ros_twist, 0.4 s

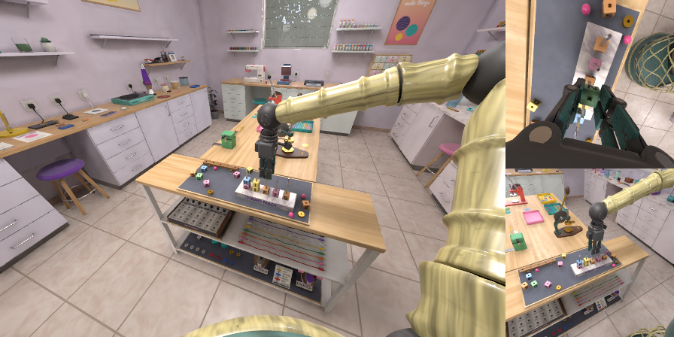R 667 -192 159, 0 0 -100, -84 55 0, 27. Base. Head -12 36. Camera 136 -19 578, 79 -17 -59, -21 -98 0

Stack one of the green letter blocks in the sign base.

twist: {linear: {x: -0.001, y: 0.000, z: -0.115}, angular: {x: 0.00, y: 0.00, z: 0.00}}
gripper: {position: 0.000}
cmd_vel: {linear: {x: 0.000, y: 0.000}, angular: {z: 0.000}}
head: {pan: 0.00, tilt: 0.00}
